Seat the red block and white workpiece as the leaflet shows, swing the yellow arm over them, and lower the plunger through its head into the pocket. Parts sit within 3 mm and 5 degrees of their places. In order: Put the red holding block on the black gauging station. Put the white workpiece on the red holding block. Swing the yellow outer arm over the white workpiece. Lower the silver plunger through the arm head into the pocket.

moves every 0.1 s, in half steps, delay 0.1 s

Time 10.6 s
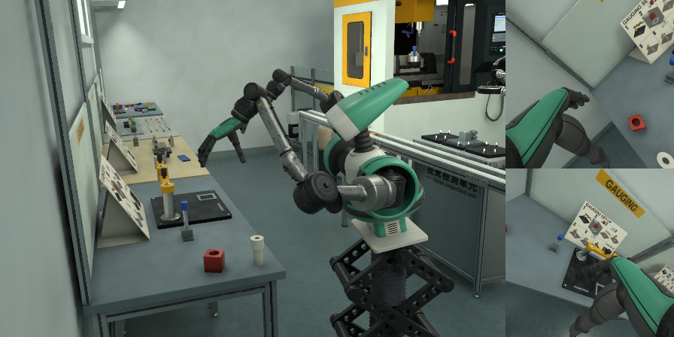C516 R501594711501600500400501491096t515488623i521606624m504606625r487607622l472604602e584579765 L475593592500600500600500508096t515512623i521394624m504394625r487393622l472396602e538609556

hold
B502501505
B506503517
L499500498 B512506533
B517510548
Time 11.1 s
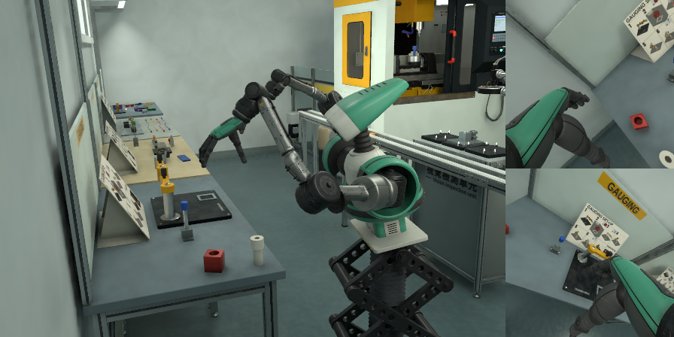C516 R499594708500600499401500488096t515488623i521606624m504606625r487607622l472604602e582579764 L476592588499600500599501511096t515512623i521394624m504394625r487393622l472396602e539609554

R495500494 B522513561
B524515570
B526515575
B525516574
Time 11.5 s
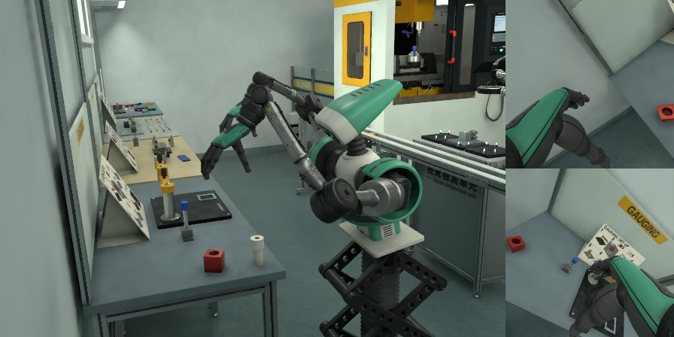C516 R482594681501600500404501471096t515488623i521606624m504606625r487607622l472604602e557579753 L480593559500600500596500528096t515512623i521394624m504394625r487393622l472396602e548609539

B524514568
B520512558
B516509545
B510506529
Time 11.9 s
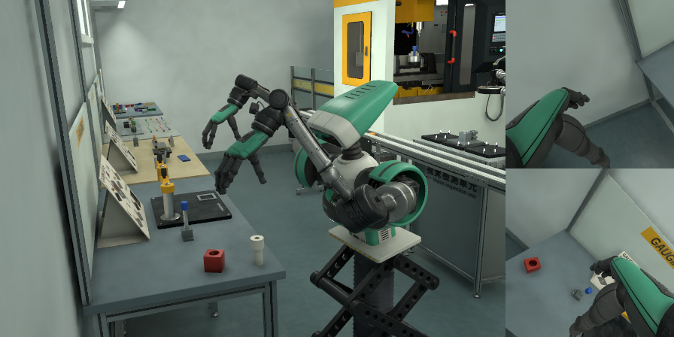C516 R470594651501600500411501454096t515488623i521606624m504606625r487607622l472604602e530579734 L491593530499600501589500545096t515512623i521394624m504394625r487393622l472396602e562609523

hold
hold
hold
hold
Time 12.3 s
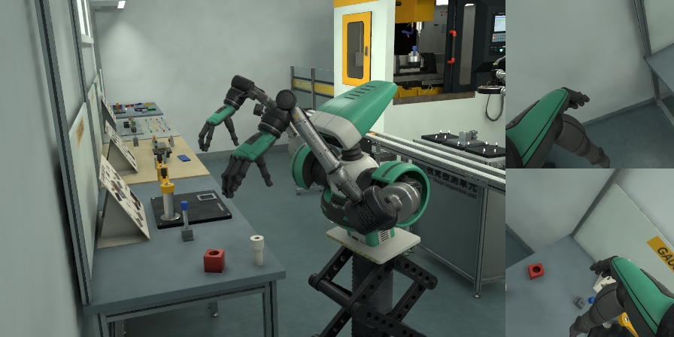C516 R469594646501600500413501451096t515488623i521606624m504606625r487607622l472604602e524579729 L494593526499600500588500548096t515512623i521394624m504394625r487393622l472396602e566609519

hold
hold
hold
hold
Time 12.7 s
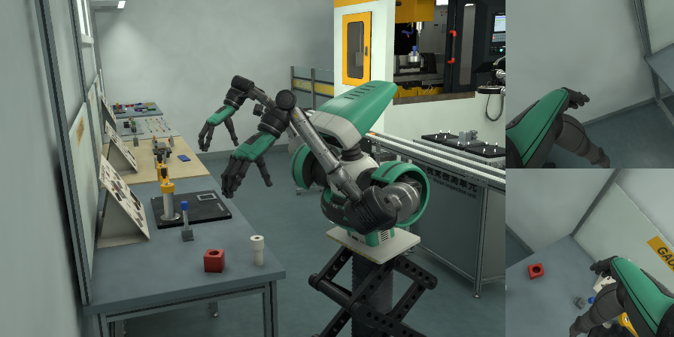C516 R469594645501600500413501451096t515488623i521606624m504606625r487607622l472604602e524579729 L493593526499600500588500548096t515512623i521394624m504394625r487393622l472396602e566609519

hold
hold
R496512502500496500500t500501500i500499500m500499500r500499500l500499500 L505512493e515504490
R494530505500494500500t500505501i500495501m500495500r500495500l500497502 L515528485e535510477
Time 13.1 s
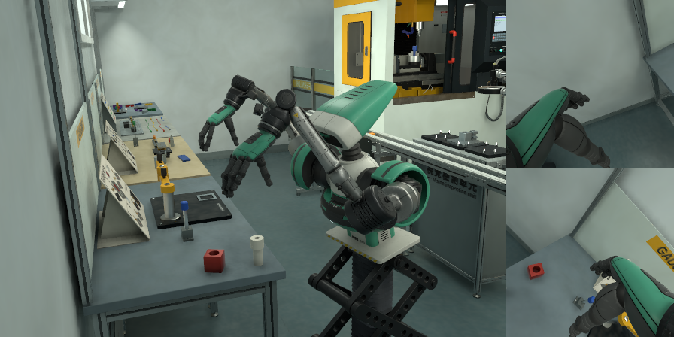C516 R469594646501600500413501451096t515488623i521606624m504606625r487607622l472604602e524579729 L493593526499600500588500548096t515512623i521394624m504394625r487393622l472396602e566609519

R490558515500488500500i500495501 L529554473e565518461
R484580522500482500500t500505501m500500501r500496500l500497502 L540574465e593524453
R479596525500476500500t500501500m500498500 L547590457e601538456
R477604525500476500500 L549596456
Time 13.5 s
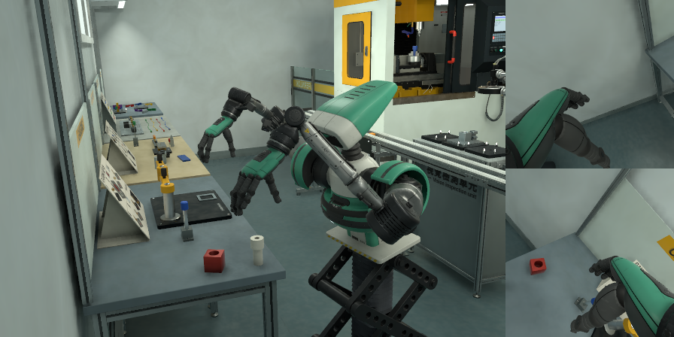C516 R467607649501600500418500443093t515494624i521600625m504603626r488601622l472601604e520589734 L500605520499600500588501548096t515512623i521394624m504394625r487393622l472396602e578613512

R476608524502476499500 L549598456
R476608519502474499500 L548596454
R480608508503470501500e453672479 L550596453
R483608493501470502500e475646475 L550596453
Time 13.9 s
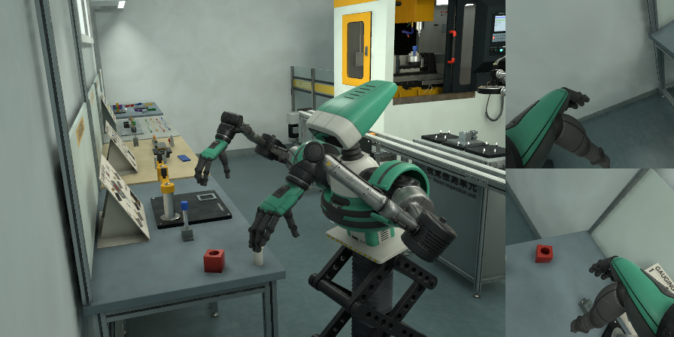C516 R462628653501600499430500429092t515493624i521600625m504600625r488601622l472600605e511617738 L509624511499600500588501548096t515512623i521394624m504394625r487393622l472396602e598623507

R486604473503468501500e493582483 L549592456
R489592454503466501500 L547582460
R495578435500468500500e480502483 L536566470
R498562422498472501500e464526462 L523542479
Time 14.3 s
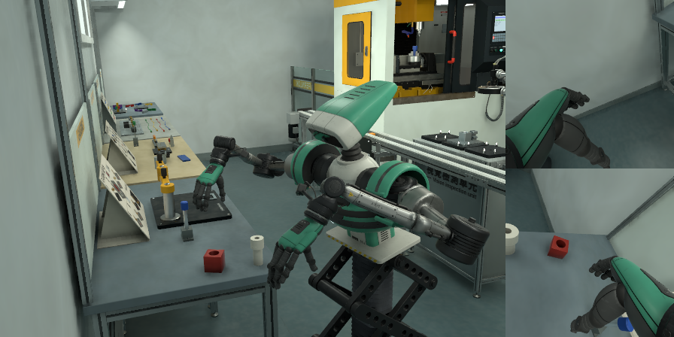C516 R460648646500600501448501415092t515493624i521600625m504600625r488601622l472600605e508637734 L519642503499600500588501548096t515512623i521394624m504394625r487393622l472396602e618626508

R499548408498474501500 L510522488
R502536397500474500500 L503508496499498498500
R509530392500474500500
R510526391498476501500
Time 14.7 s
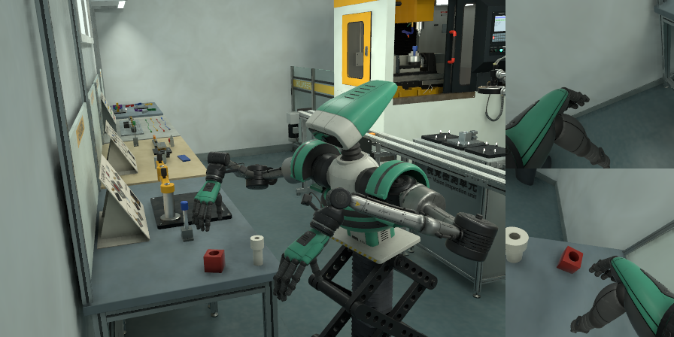C516 R460658628501600501465501406092t515493624i521600625m504600625r488601622l472600605e498645722 L521647501500600500588500548096t515512623i521394624m504394625r487393622l472396602e624625509

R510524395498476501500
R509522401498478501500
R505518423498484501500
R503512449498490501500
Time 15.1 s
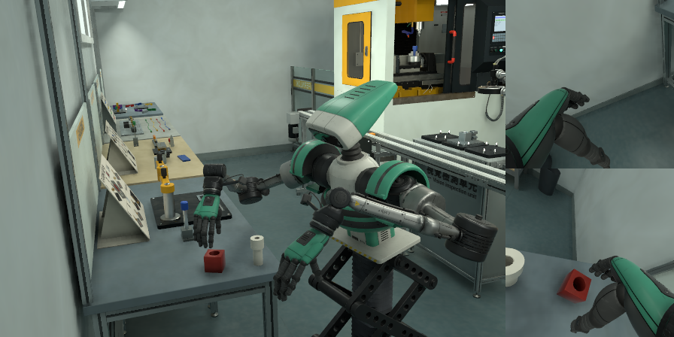C516 R463663607500600500481500402092t515493624i521600625m504600625r488601622l472600605e490653702 L521647501500600499587500549096t515512623i521394624m504394625r487393622l472396602e623625509

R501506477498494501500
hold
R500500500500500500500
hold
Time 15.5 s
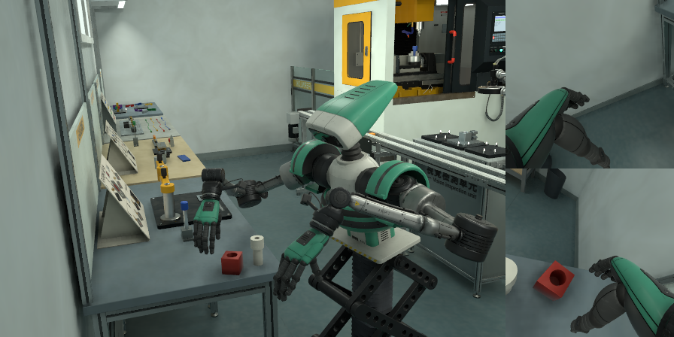C516 R463664602500600500485500401092t515493624i521600625m504600625r488601622l472600605e488654696 L521646501500600500587500549096t515512623i521394624m504394625r487393622l472396602e623625509

R500498500
hold
R504498500
R514498497
R531498490500502500500
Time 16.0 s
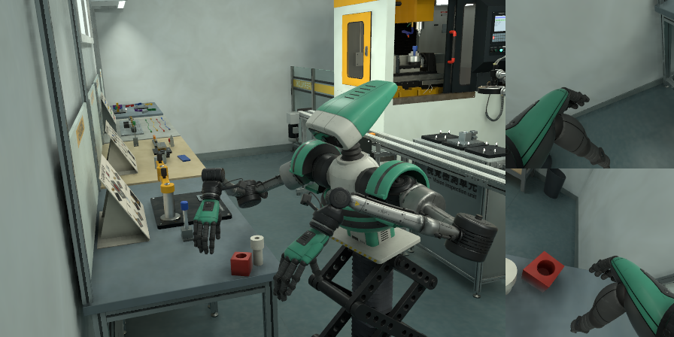C516 R463664602500600500484500401092t515493624i521600625m504600625r488601622l472600605e488654696 L521647501500600500587500549096t515512623i521394624m504394625r487393622l472396602e623625509

R555498480500504500500
R576498473500506500500
R584498470500506500500
R576498473500506500500
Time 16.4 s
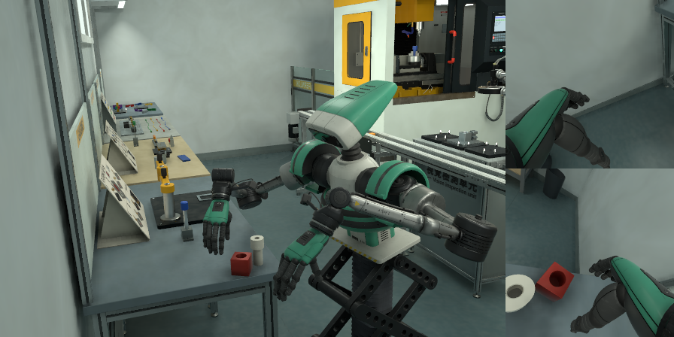C516 R473663599500600500482500402092t515493624i521600625m504600625r488601622l472600605e489656695 L521647501500600500587500549096t515512623i521394624m504394625r487393622l472396602e623625509

R555500480
R534500487
hold
hold
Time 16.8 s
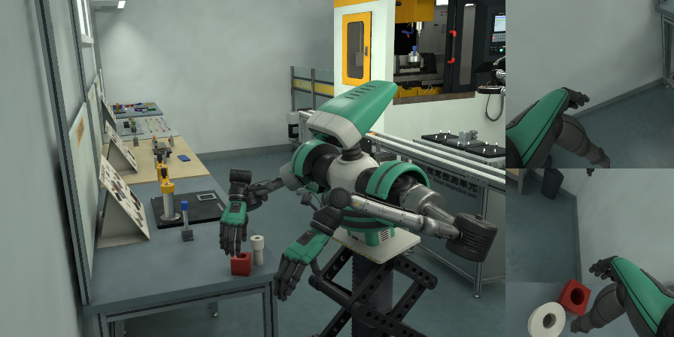C516 R485663595500600500479500402092t515493624i521600625m504600625r488601622l472600605e488657691 L521647501500600500587500549096t515512623i521394624m504394625r487393622l472396602e623625509

hold
R503510501t500506500i500495500m500496500r500496500l500497502
R503526501t500512500i500490500m500490500r500490500l501492504
R503546501t500513500i500489500m500488500r500488500l501491504
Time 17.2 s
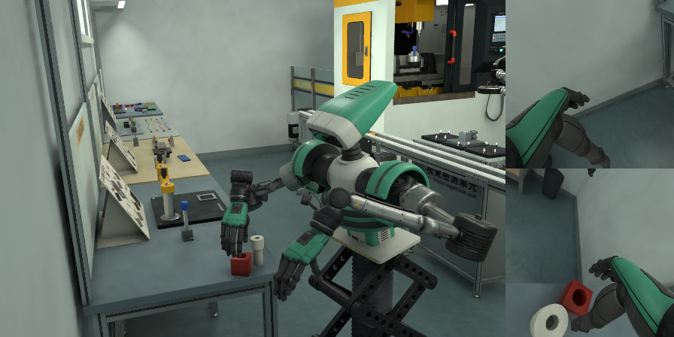C516 R486665595500600500479500402085t515497624i521596626m504598625r488598622l472598606e489657691 L521646501500600500587500549096t515512623i521394624m504394625r487393622l472396602e623625509

R500558500t500513500i500489500m500488500r500488500l500490503
R500554500t500514500i500488500m500488500r500488500l500489501
R500538500t500513500i500489500m500488500r500488500l500489500
R500518500498500501500t500499500i500488500m500488500r500488500l500490500
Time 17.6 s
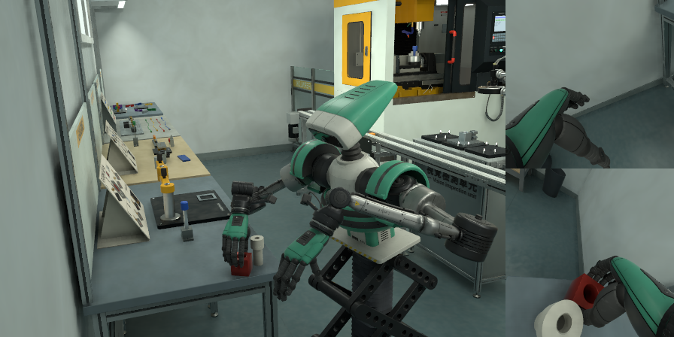C516 R486675595500600500479500402054t515512624i521581626m504582625r488582622l473583610e492661695 L521646501500600500587500549096t515512623i521394624m504394625r487393622l472396602e623625509

Rt500508499i500496499m500500499r500499500l500498500
R501506502t501525496i500492499m500499499r500498499
Rt503541490i500487497m500497498r500501500
Ri499484497m500493498r500496499
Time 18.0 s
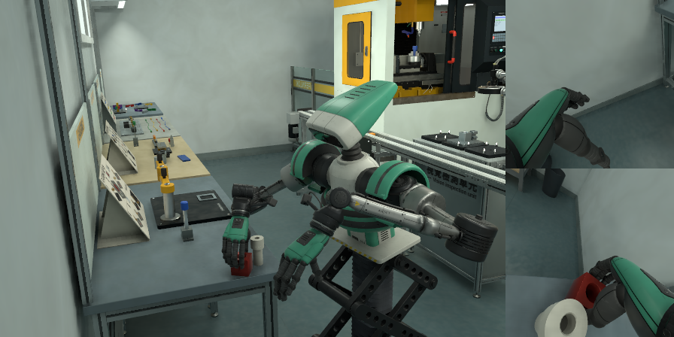C516 R486676595500600499479499402052t515512624i521579625m504580625r487579622l473578609e492662696 L521646501500600500587500549096t515512623i521394624m504394625r487393622l472396602e623625509

Rt503539489i499479496m500489498l500499500
Rt502537490l500497500
R500502500
Rt502538489l500499500
R500500500 L500496500
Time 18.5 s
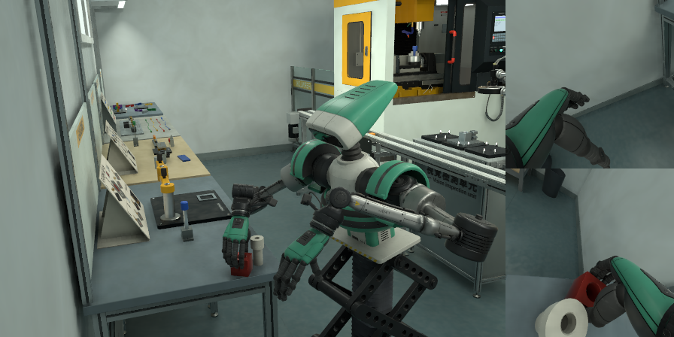C516 R486676595500600499479499402051t516514624i520580625m504580625r487580621l473576609e492662696 L521646501500600500587500549096t515512623i521394624m504394625r487393622l472396602e623625509

R500490500e502490499 L500488500e498498501
R500478500e504478500 L500476500e499488503
R500462500e508462503 L503464501501500502500e500476504
R503454501e510454502 L504456503e500468504
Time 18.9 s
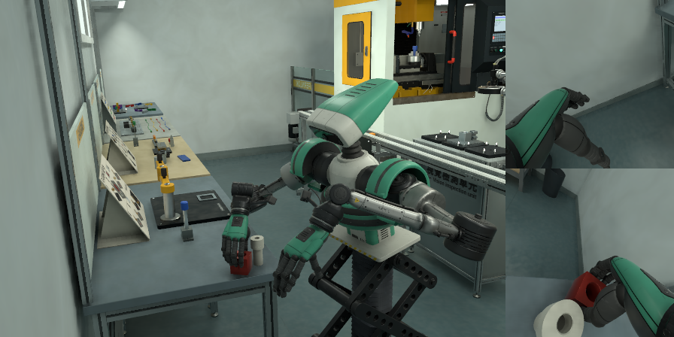C516 R485674594500600500479500402051t516514624i520580625m503580625r487580621l473576609e493660696 L521643501500600500587500549096t515512623i521394624m504394625r487393622l472396602e623624509

R503442501499500503500e509448500 L503448501e496464505
R503440501e508448498 L500444500e493464504
R500442500e508448498 L500448500e493464504
R500450500e509450500 L500454500e497464506
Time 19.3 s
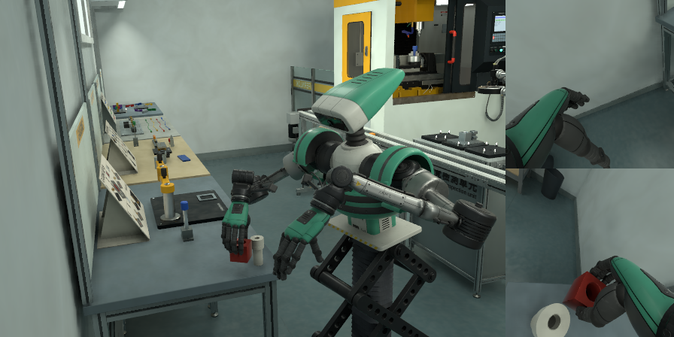C516 R486663595499600499479499402051t516514624i520580625m503580625r487580621l473576609e495650696 L521632501499600500587501549096t515512623i521394624m504394625r487393622l472396602e622618510

R500454500e509452500 L500456500e498462505
R501456502e510454502 L501458502e498462505
R501454502e509454500 L501458502e498464505
R500456500t501538489m501489498e509452500 L500458500e500462504
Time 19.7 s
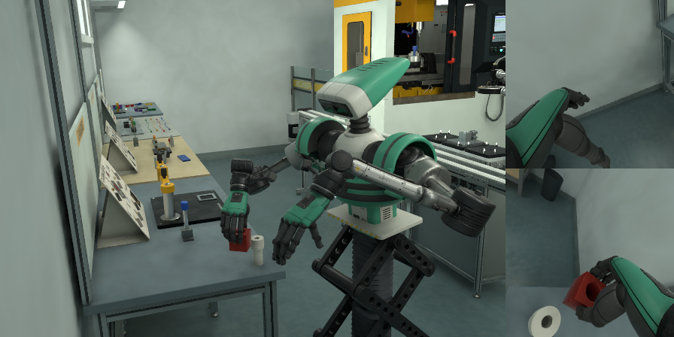C516 R486654595499600500479499402051t516514624i520580625m503580625r487580621l473576609e496641696 L521624501499600500587500549096t515512623i521394624m504394625r487393622l472396602e621610511

R500454500e509452500 L500456500e498462505
R500452500e509450500 L500456500e498460505
R500448500e507448501 L501454502e498458505
R502450499e506450499 L501454502e498458505
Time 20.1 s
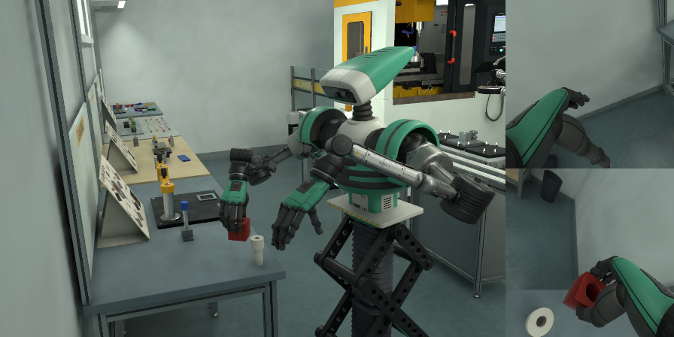C516 R486645595499600499479499402051t515514624i520580625m504580625r487580621l473576609e498631696 L521615501499600500587500549096t515512623i521394624m504394625r487393622l472396602e621602512

R502456499e507454501 L502456499e498460505
R500456500e507454501 L500456500e497462504
R500456500e507454501 L500458500e497462504
R501450502499500498500e504452500 L500456500e496460505
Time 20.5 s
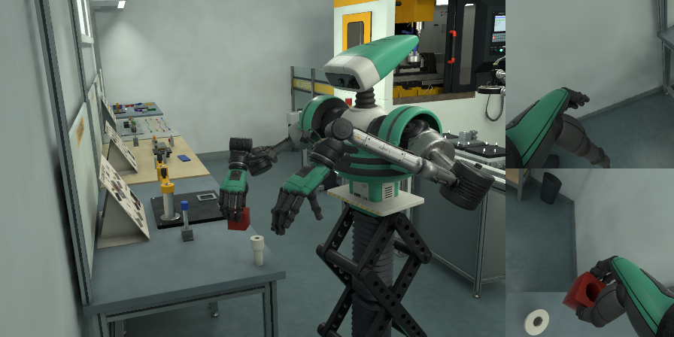C516 R486636594499600500479499402051t515514624i520580625m504580625r487580621l473576609e500621696 L521606501499600500587500549096t515512623i521394624m504394625r487393622l472396602e620594513

R501454502e504454500 L500458500e497460504
R501456502e504456500 L500458500e496462505
R500458500e505458497 L500460500e497464504
R500456500e505456497 L500458500e496464505
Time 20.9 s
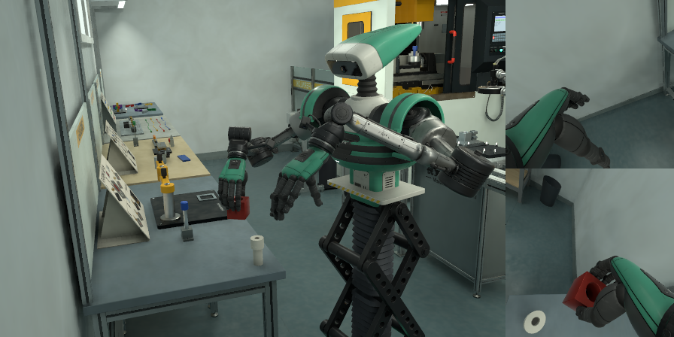C516 R486627595500600499479499402051t515514624i520580625m504580625r487580621l473576609e501612696 L521597501499600500587500549096t515512623i521394624m504394625r487393622l472396602e620586513

R500456500t500538489r501495500e504454498 L501460502499500498500e496462505
R500460500e504456500 L501464502e497464504
R500470500e506464499 L500472500e500470504
R501482502e506480499 L500482500
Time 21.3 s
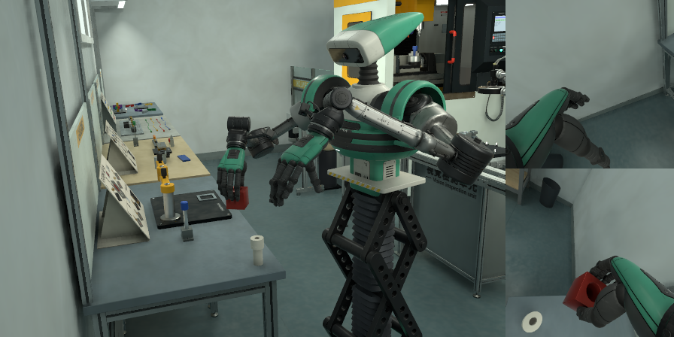C516 R485619594500600499479499402051t514514624i521580625m504580625r487581622l473576609e502604696 L521590501500600500587500549096t515512623i521394624m504394625r487393622l472396602e619579514

hold
hold
hold
hold
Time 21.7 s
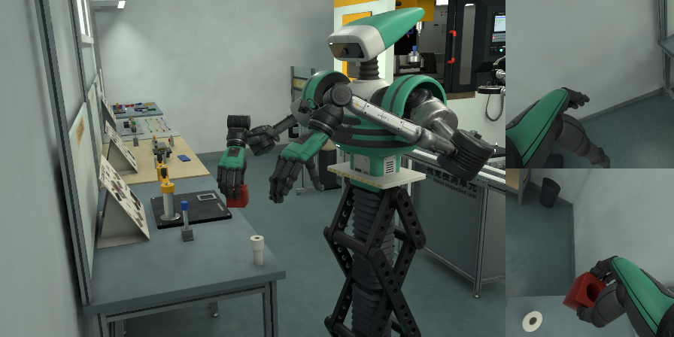C516 R486619595500600499479499402051t514514624i521580625m504580625r487581622l473576609e503601696 L521589501500600500587500549096t515512623i521394624m504394625r487393622l472396602e619577514

hold
hold
Rt503537489m500488497 B500498499
B499494498
B498487495
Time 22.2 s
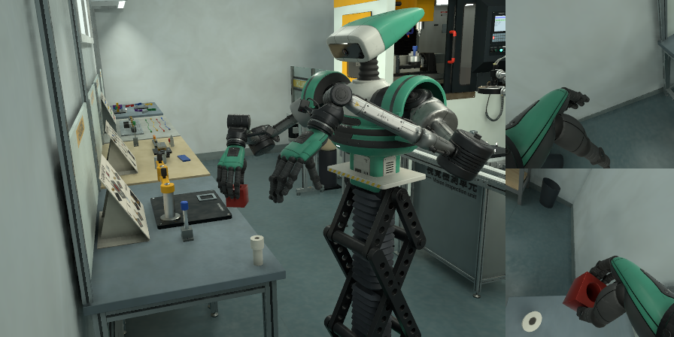C516 R486618595500600499479499402051t514514624i521580625m504580625r488581622l473576609e503601696 L521588501500600500587500549096t515512623i521394624m504394625r487393622l472396602e619577515

R500496504500500500500 B497481492
B496474490
B494468488
B493462486
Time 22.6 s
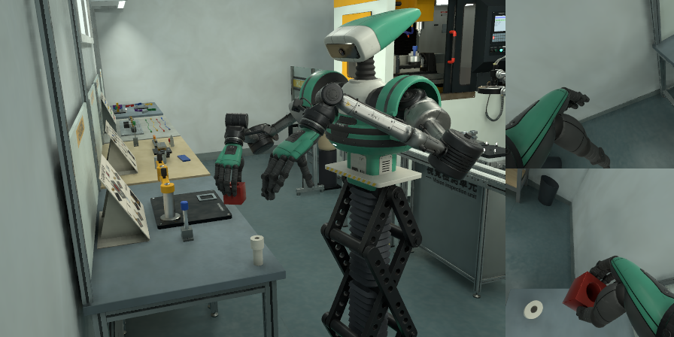C516 R483619603500600500477500403051t515514624i521580625m504580625r488580622l473576609e501601704 L516589508500600500588500547096t515512623i521394624m504394625r487393622l472396602e614577521

B493458483
B492454482
B491450480
R499496503 B491446479
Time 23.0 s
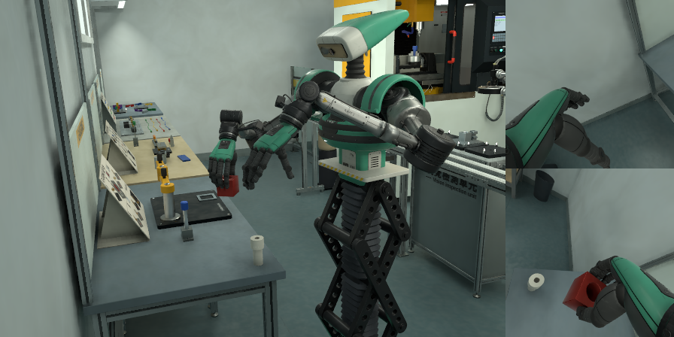C516 R476618624500600500473500404051t515514624i521580625m504580625r488580622l473576609e499601724 L505588528500600500590500543096t515512623i521394624m504394625r487393622l472396602e603577536

B490443478
B489442478
B489441477
B490440476
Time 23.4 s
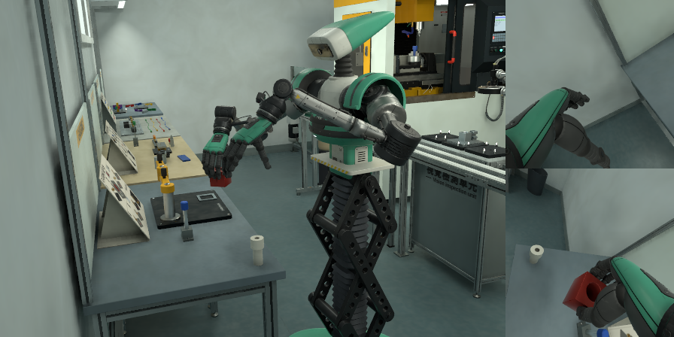C516 R468619653500600500467500405051t515514624i521580625m504580625r488580622l473576609e498601751 L491588555500600500593500538096t515512623i521394624m504394625r487393622l472396602e590577557

B489439476
B489440477
B490442478
B491445478
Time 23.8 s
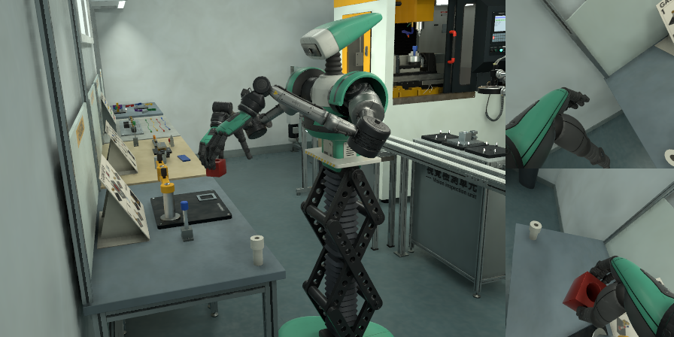C516 R462618684500600500461500408051t515514624i521580625m504580625r488580622l473576609e498601780 L478588586500600500595500531096t515512623i521394624m504394625r487393622l472396602e577577580

B491448479
B491451481
B492456483
B493460485
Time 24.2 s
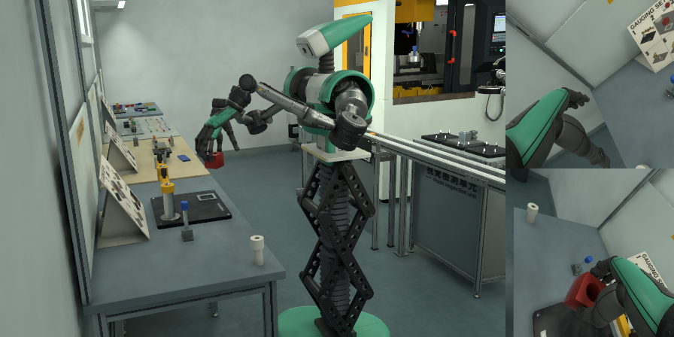C516 R458618712500600499456499410051t515514624i521580625m504580625r488580622l473576609e499601806 L469588613500600500597500526096t515512623i521394624m504394625r487393622l472396602e567577602

B494466487
B495471489
B496477491
B498483493
